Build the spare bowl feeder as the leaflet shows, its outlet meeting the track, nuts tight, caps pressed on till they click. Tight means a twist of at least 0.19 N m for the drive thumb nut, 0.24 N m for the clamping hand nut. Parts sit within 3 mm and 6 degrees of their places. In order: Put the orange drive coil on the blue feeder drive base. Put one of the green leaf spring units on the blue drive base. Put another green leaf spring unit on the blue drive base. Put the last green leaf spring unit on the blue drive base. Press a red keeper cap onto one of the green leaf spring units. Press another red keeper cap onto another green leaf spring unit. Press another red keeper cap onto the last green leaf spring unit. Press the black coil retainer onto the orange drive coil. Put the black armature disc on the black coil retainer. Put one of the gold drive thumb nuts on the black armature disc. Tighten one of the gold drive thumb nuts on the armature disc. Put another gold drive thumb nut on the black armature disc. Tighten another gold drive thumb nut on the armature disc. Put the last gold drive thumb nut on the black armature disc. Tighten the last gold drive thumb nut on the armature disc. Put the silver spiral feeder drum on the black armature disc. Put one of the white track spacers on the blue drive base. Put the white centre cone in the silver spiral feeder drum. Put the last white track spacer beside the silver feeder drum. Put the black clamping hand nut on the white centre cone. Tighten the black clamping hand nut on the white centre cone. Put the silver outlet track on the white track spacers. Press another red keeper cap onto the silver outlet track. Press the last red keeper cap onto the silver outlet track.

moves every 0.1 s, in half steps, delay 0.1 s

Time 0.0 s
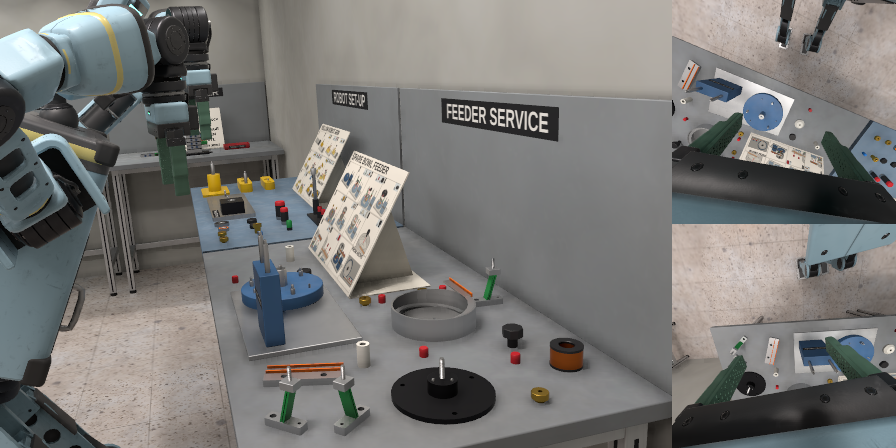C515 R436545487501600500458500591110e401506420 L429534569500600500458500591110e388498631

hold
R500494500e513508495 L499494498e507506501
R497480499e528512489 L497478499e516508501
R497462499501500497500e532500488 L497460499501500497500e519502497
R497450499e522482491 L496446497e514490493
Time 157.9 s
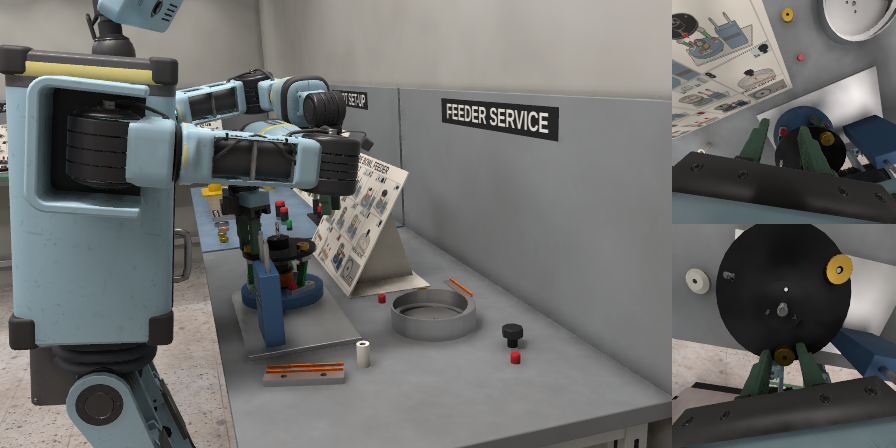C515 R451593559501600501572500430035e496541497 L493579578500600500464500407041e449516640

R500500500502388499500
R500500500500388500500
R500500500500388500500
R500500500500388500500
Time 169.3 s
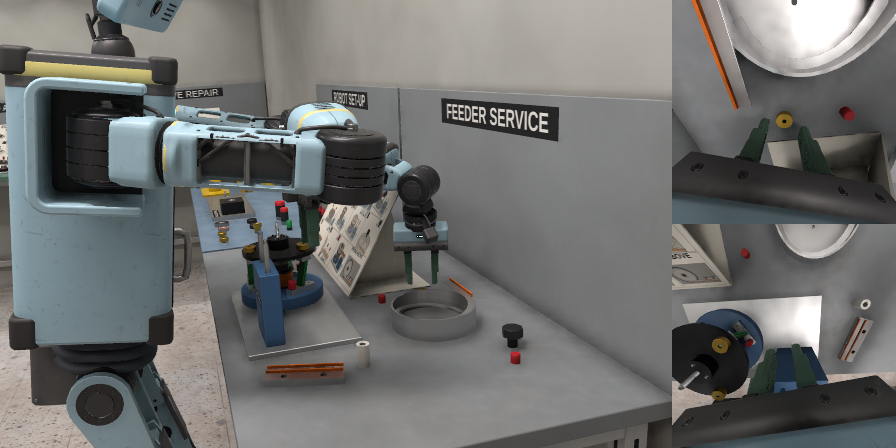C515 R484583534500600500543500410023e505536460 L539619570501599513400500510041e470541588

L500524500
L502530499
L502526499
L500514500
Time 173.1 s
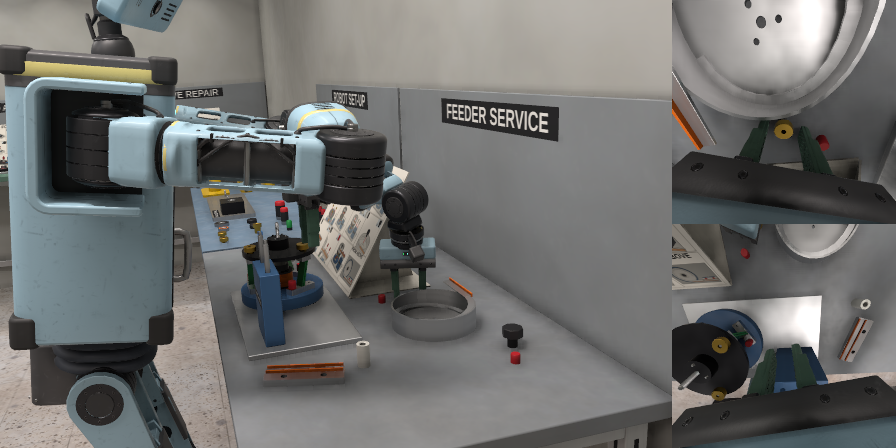C515 R484583534500600500543500410023e505536460 L531624560502599513401500510041e470542590

L502468499486500503500
L500470500483500502500
L500478500485500501500
hold
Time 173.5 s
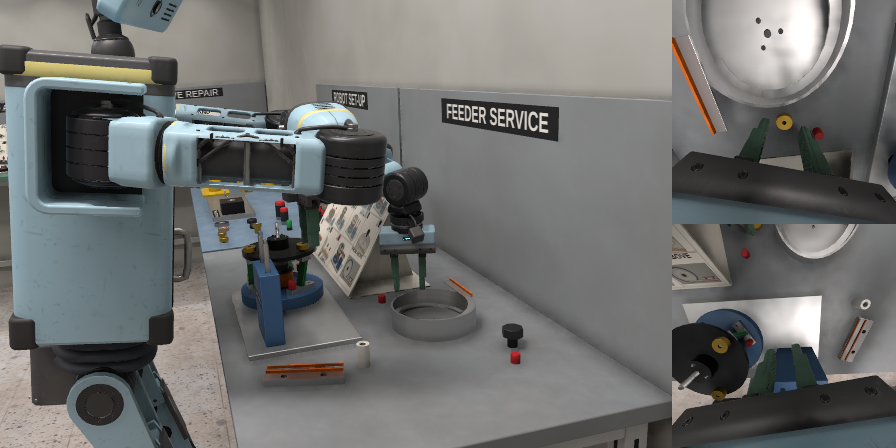C515 R484583534500600500543500410023e505536460 L532618560501600502400500510041e470539596

L500500500496500502500
L499500498
hold
hold
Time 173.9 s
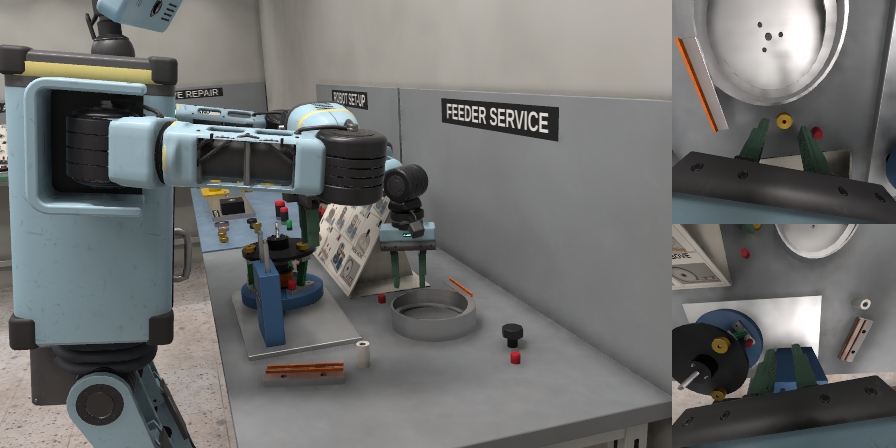C515 R484583534500600500543500410023e505536460 L532617560500600500400500510041e469539598

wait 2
L500506500
L501512502
L499522503
L499530503
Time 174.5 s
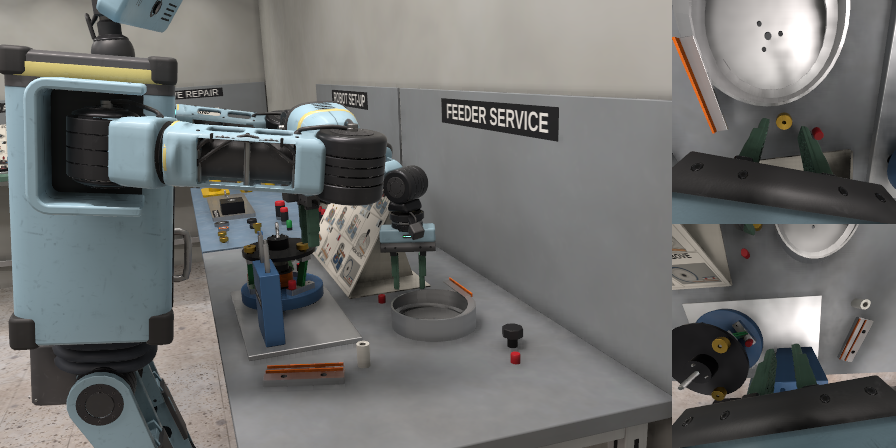C515 R484583534500600500543500410023e505536460 L532619560500600500400500510041e469539598

L498534501
L500528500
L502518499
L500510500
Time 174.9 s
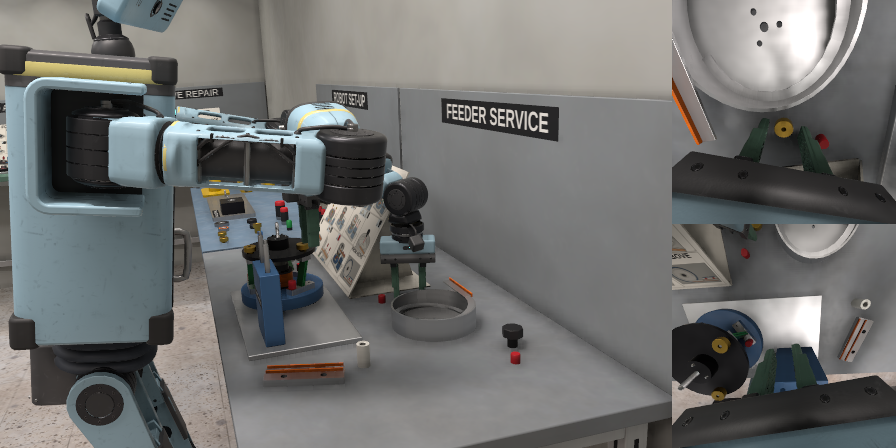C515 R484583534500600500543500410023e505536460 L532625560500600500400500510041e469543596

hold
hold
L500500500500500500460
hold
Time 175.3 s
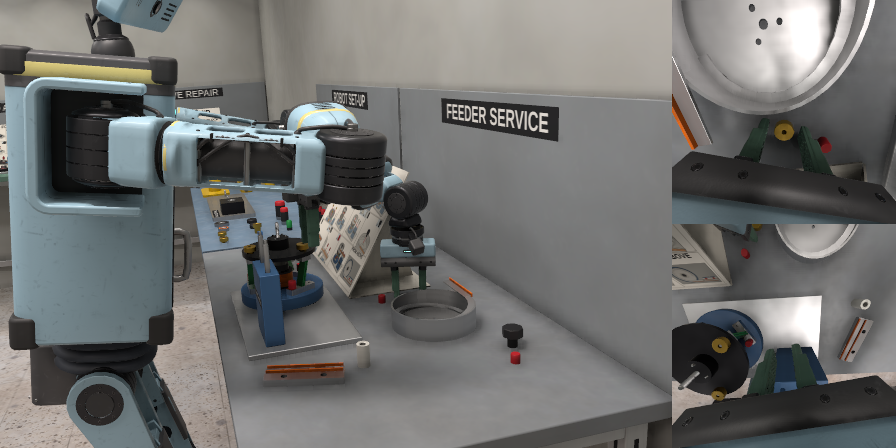C515 R484583534500600500543500410023e505536460 L531626560500600500400500510041e469544595

hold
hold
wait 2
L499494498
L500488500
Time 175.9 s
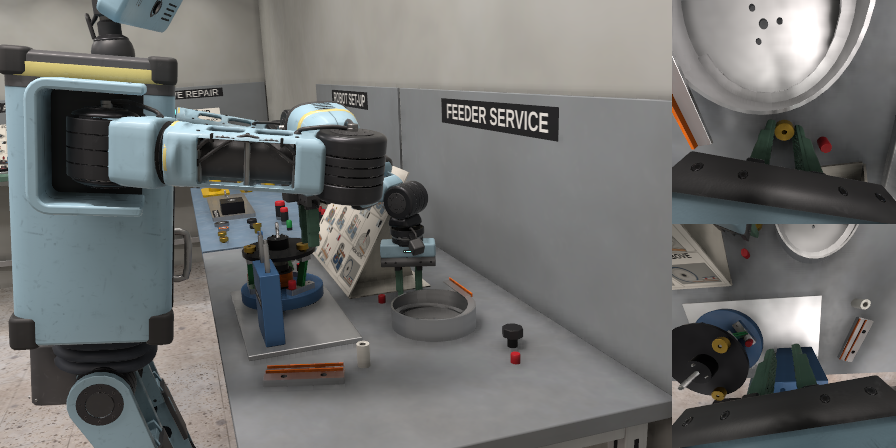C515 R484583534500600500543500410023e505536460 L531626560500600500400500510025e469544595

L501472502e505474513
L497456504e505464522
L490438507e500454534
L487422514500502500500
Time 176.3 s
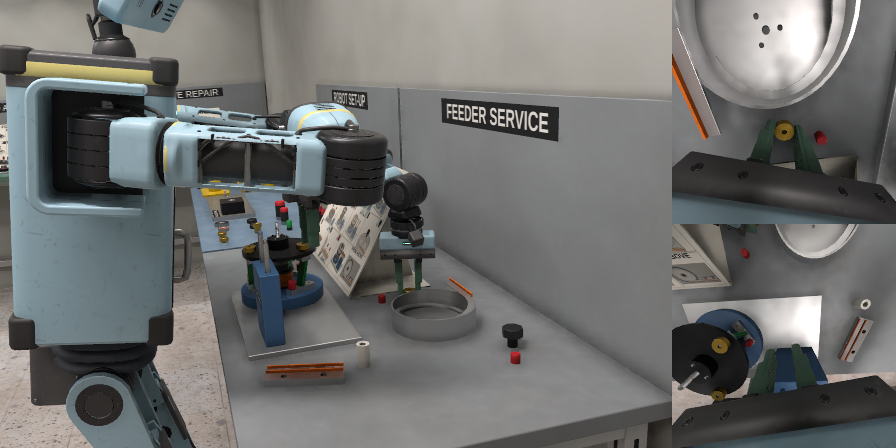C515 R484583534500600500543500410023e505536460 L531621560500600500400500510025e469540598

L481414519
L475416522501502502500
L473410526500504500500
L469410528500504500500e481440553
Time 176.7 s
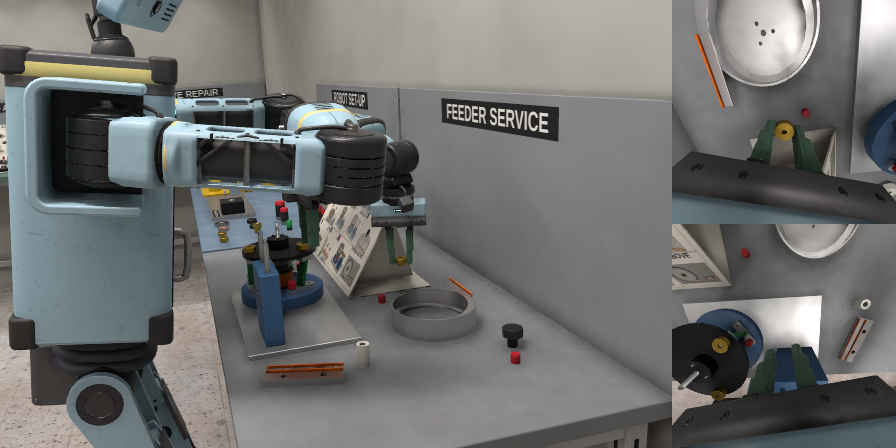C515 R484583534500600500543500410023e505536460 L527603564501600500401501511025e468528609

L462414531501504502500e476442553
L453422536501506502500e471448556
L441440543499508503500e461458568
L427456550499510503500e452466575
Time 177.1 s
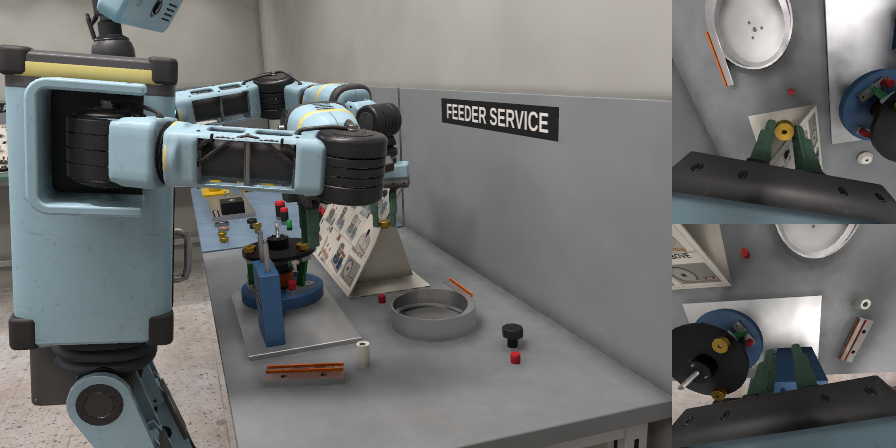C515 R484583534500600500543500410023e505536460 L519585570501600500401501515025e462516621

R498500501 L407478551499510503500
L392492548500512500500
L382504538501512502500
L378508526501512502500
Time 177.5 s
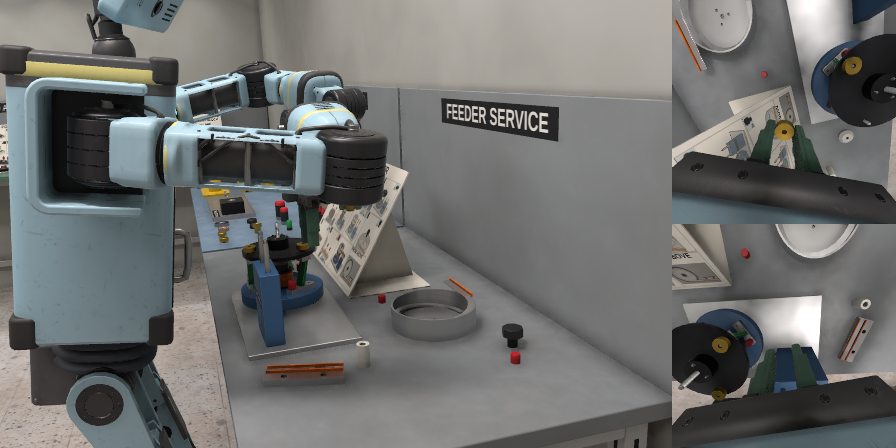C515 R484583534500600500543500410023e505536460 L500578580501600500403501523025e450511638

L379510515499512503500e441496552
L386510506499512503500
L407512500501510502500
L431514498501508502500
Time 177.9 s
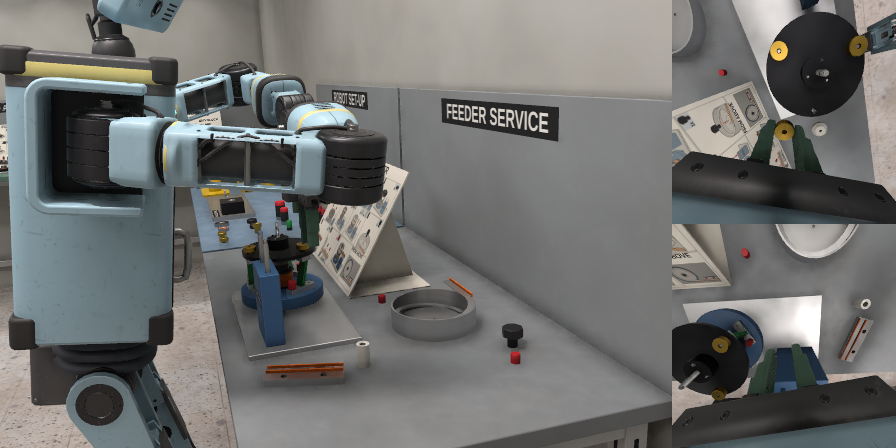C515 R484583534500600500543500410023e505536460 L475580584501600500405501531025e437511649

L461512498
L481508499
L493504499
hold
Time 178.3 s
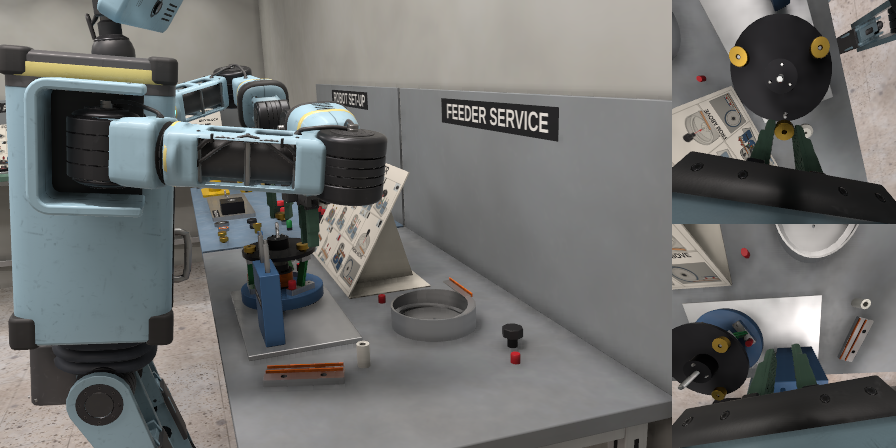C515 R484583534500600500543500410023e505536460 L465582583500600500406500535025e434512652

hold
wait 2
L500502500
L500504500
L500506500
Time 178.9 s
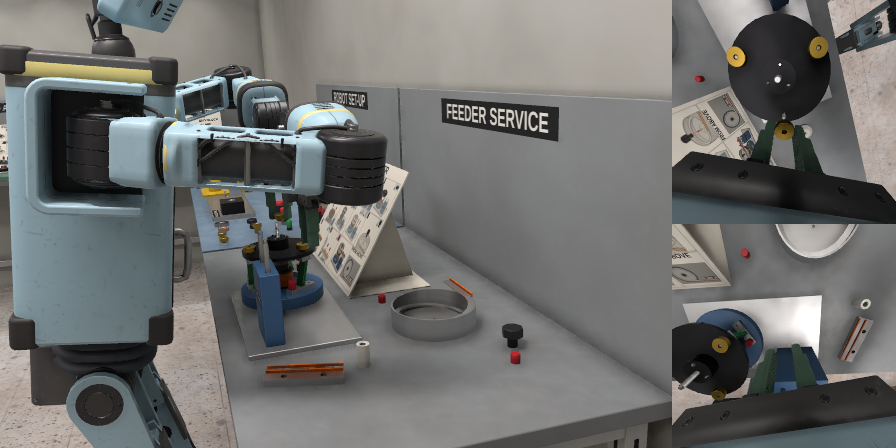C515 R484583534500600500543500410023e505536460 L465583583500600500406500535025e434512652

L502508499
L502510499
L500510500
L500510500
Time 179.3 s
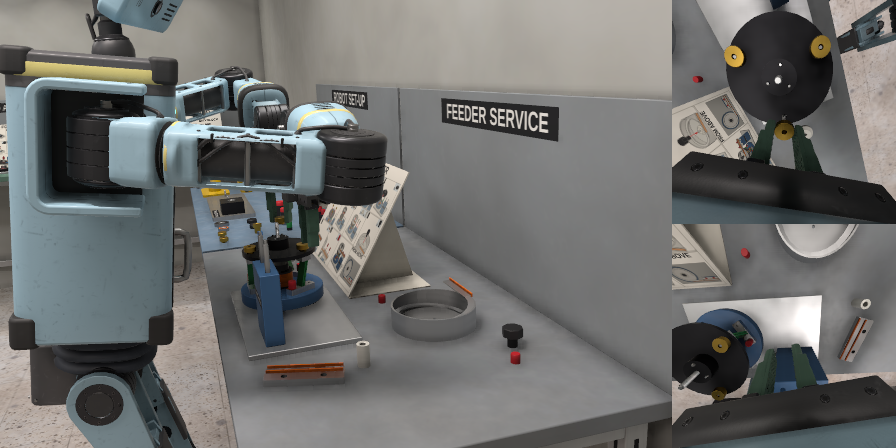C515 R484583534500600500543500410023e505536460 L465585583500600500406500535025e434513652

L500510500
L500512500
L500512500
L500510500
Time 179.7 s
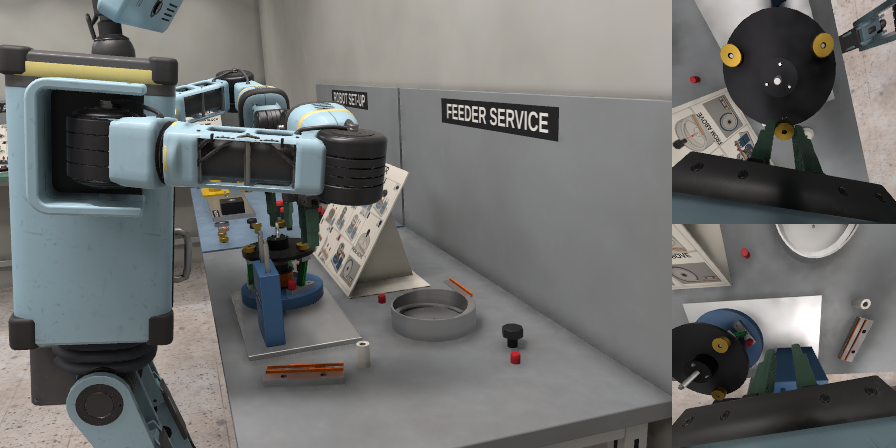C515 R484583534500600500543500410023e505536460 L465587583500600500406500535025e435514652

L500510500
L500510500
L500510500
L500510500
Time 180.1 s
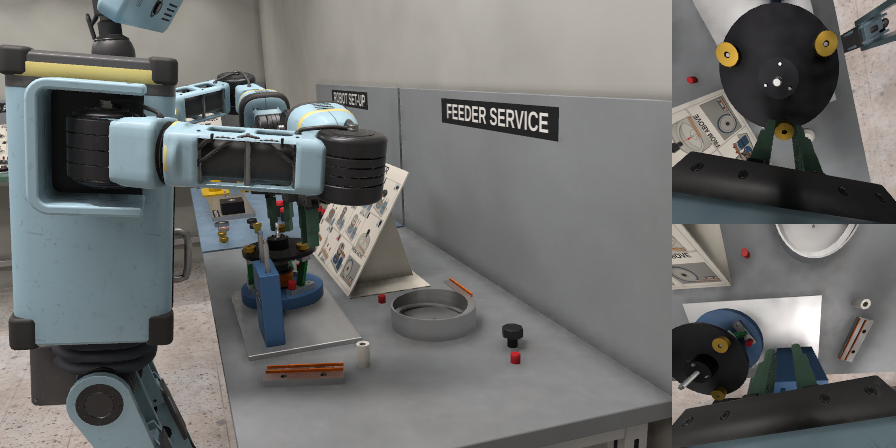C515 R484583534500600500543500410023e505536460 L465589583500600500406500535025e435516652

L500510500
L500510500e502498499
L500512500
L500510500
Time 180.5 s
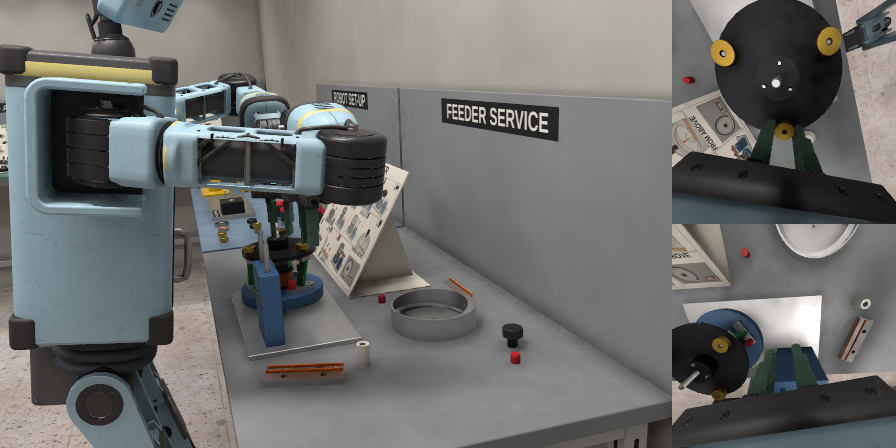C515 R484583534500600500543500410023e505536460 L465592583500600500406500535025e436517651

L500508500
hold
hold
L500502500500546500500
L500502500500594500500
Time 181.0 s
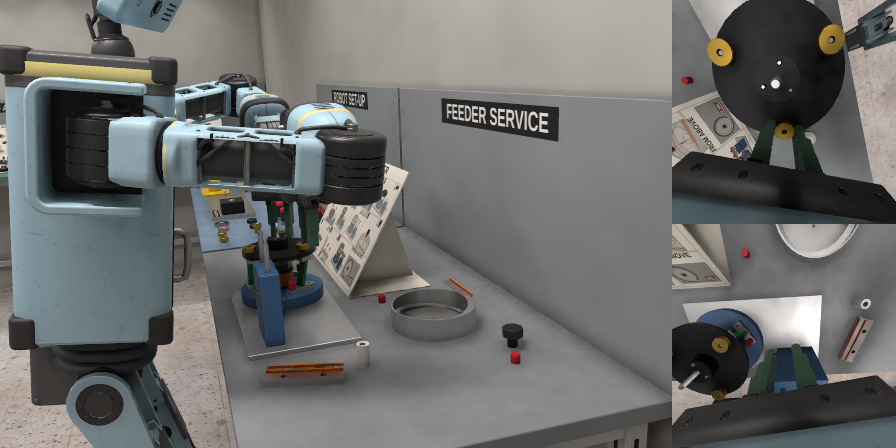C515 R484583534500600500543500410023e505536460 L465593583500600500406500535025e436517651

L500502500500612500500e502494499
L500502500500612500500
L498502501500614500500
L498502501500614500500e501492497
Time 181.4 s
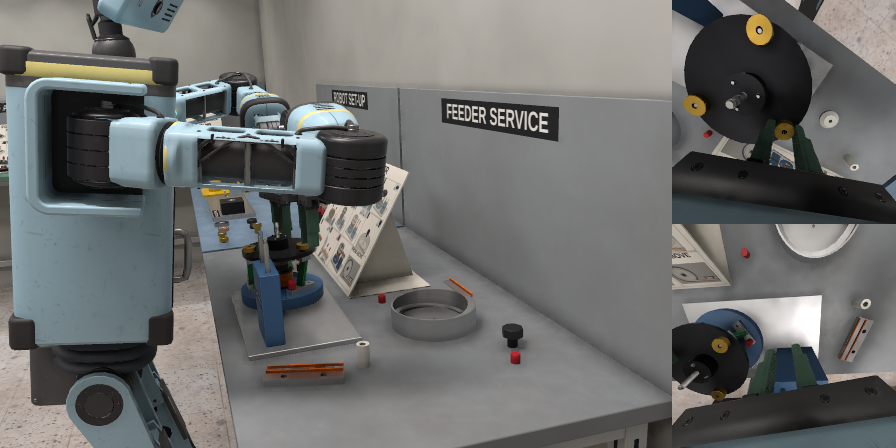C515 R484583534500600500543500410023e505536460 L465593583500600500454500589025e436516651

L498502501501612502500
L498502501501612502500
L499502503501612502500e501494497
L499502503500612500500
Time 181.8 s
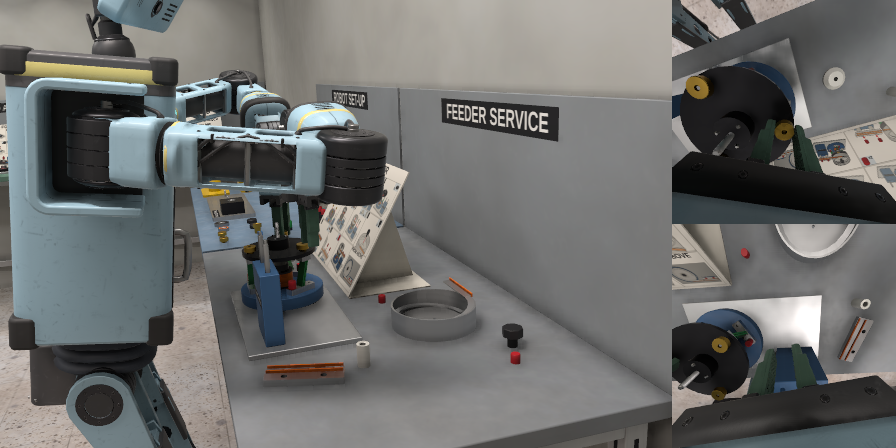C515 R484583534500600500543500410023e505536460 L465593583500600500536500593025e436515651

L499502503500614500500
L499502503500612500500e504494498
L499502503502612499500
L500502504502614499500
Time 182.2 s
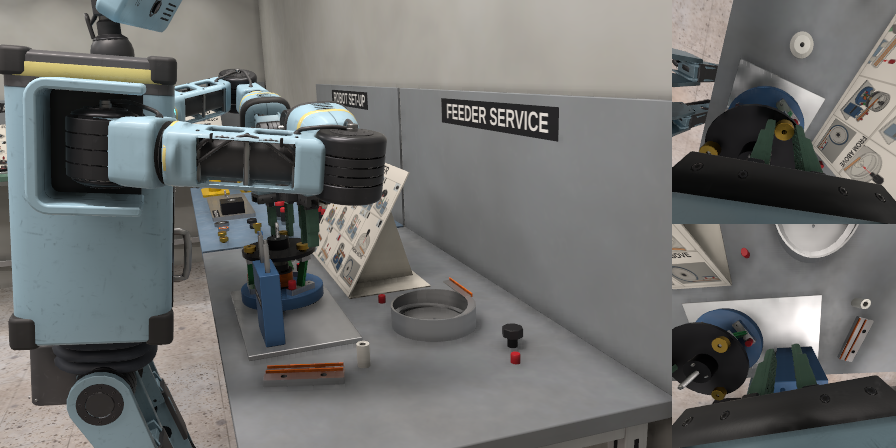C515 R484583534500600500543500410023e505536460 L465593583500600500593500537025e436514651

L500502504502612499500e501492497
L502502504502612499500
L502502504503612501500
L502502504501612502500e501494497
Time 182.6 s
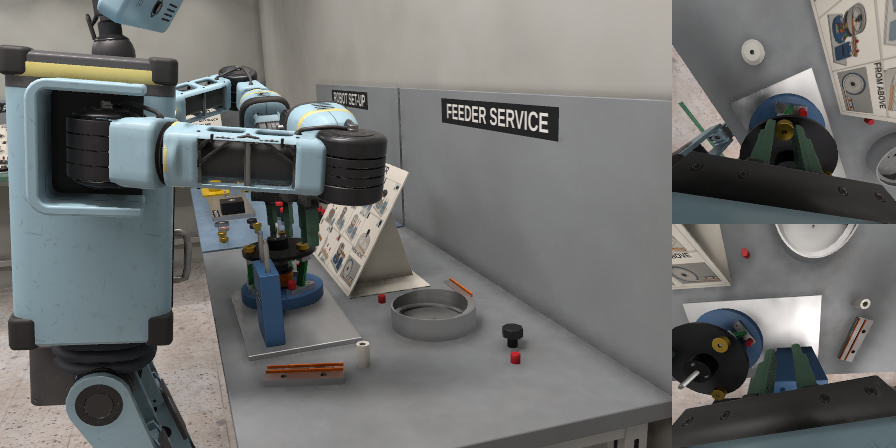C515 R484583534500600500543500410023e505536460 L465593583500600500589500455025e437513650

L504500503500612500500
L504500503500612500500
L504500503500612500500e502494499
L505500502499612498500
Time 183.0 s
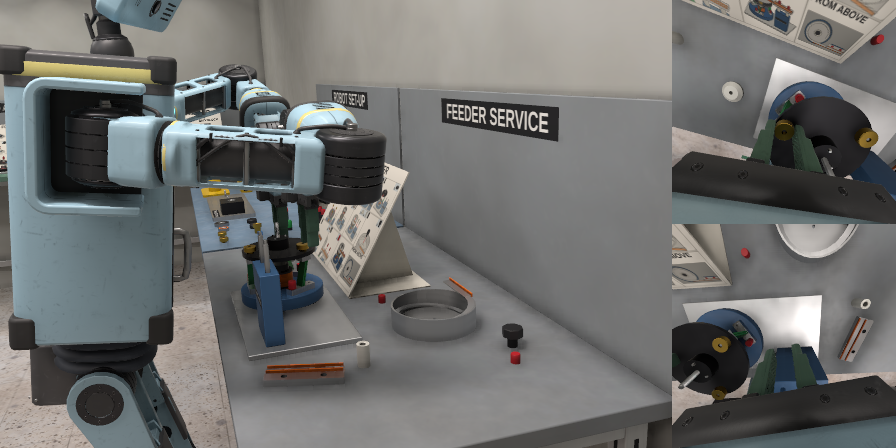C515 R484583534500600500543500410023e505536460 L464593583500600500527500404025e437512650

L505500502499614498500
L504500500500598500510e501494497
L504500500500520500500
L502500499499436498500
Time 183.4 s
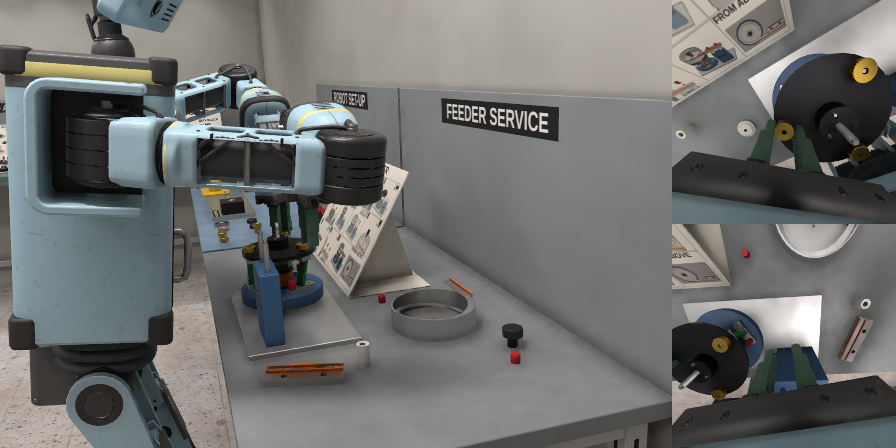C515 R484583534500600500543500410023e505536460 L465593583500600501450500413030e437511650

L500502500499396498500e500502500
L498500501500390500500
L500500500500388500500
L500500500500388500500
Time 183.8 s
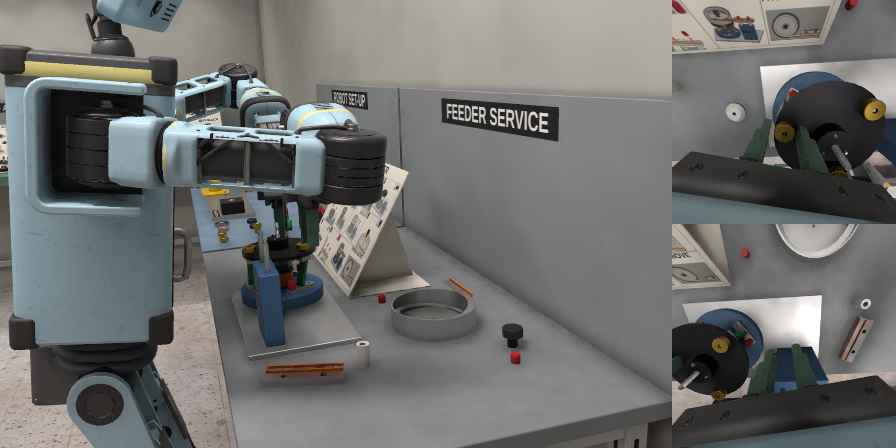C515 R484583534500600500543500410023e505536460 L465593583500600500509500400035e437511650

L500500500500388500500e502502499
L500500500502388499500
L500500500502388499500
L500500500500388500500e498504501
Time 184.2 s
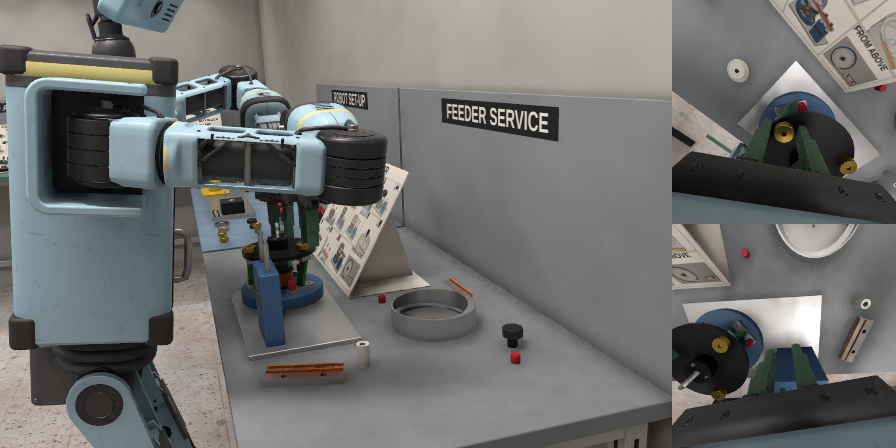C515 R484583534500600500543500410023e505536460 L465593583500600501580500440035e437513650

L500500500500390500500
L500500500500390500500
L500502500500390500500e499504503
L500500500500388500500
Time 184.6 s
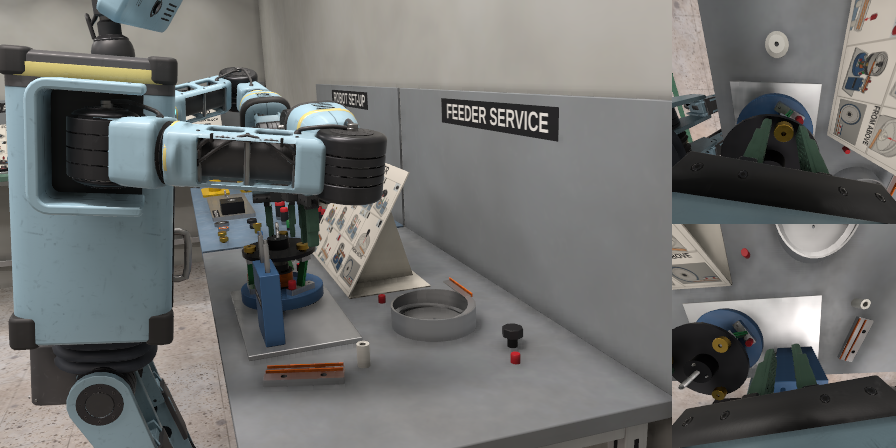C515 R484583534500600500543500410023e505536460 L465593583500600501598500518035e437514650

L500500500500388500500
L500500500500388500500e498504501
L500500500500390500500
L502500499500388500500
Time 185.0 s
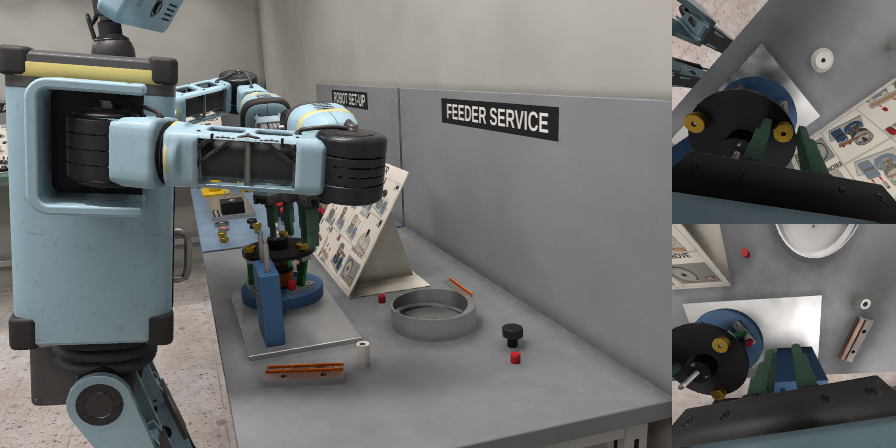C515 R484583534500600500543500410023e505536460 L465593583500600500553500585035e436515651

L500500500500388500500e499504503
L500500500500390500500
L500500500500390500500
L500500500500388500500e498504501
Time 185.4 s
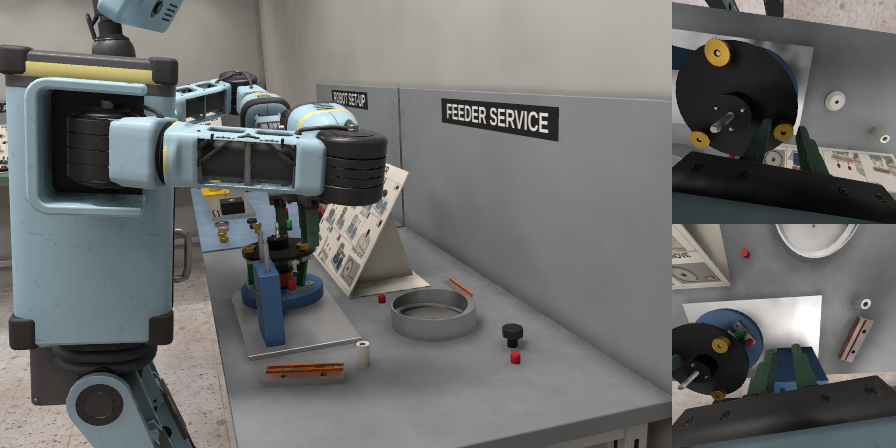C515 R484583534500600500543500410023e505536460 L465593583500600500474500597035e436516651

L500500500502388499500
L500500500502388499500
L499500498500388500500e498506501
L500500500499404498465
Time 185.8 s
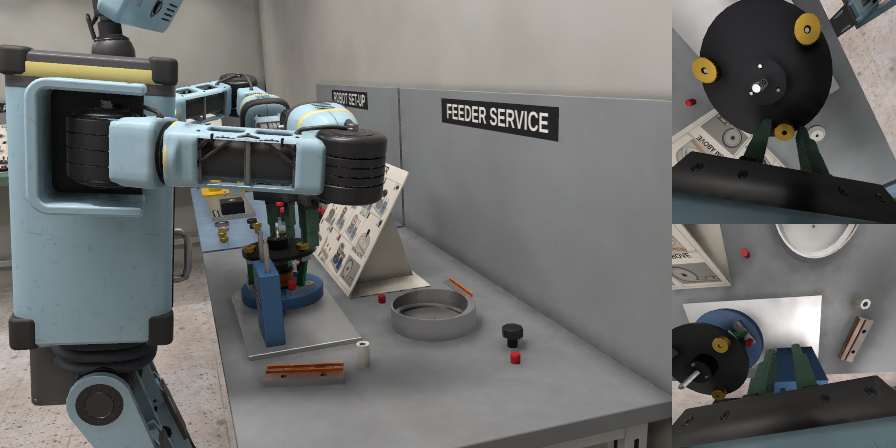C515 R484583534500600500543500410023e505536460 L465593583500600500411500546035e436517651

L500500500499480498500
L498502501500564500500e502496499
L500500500500606500500
L500500500500614500500
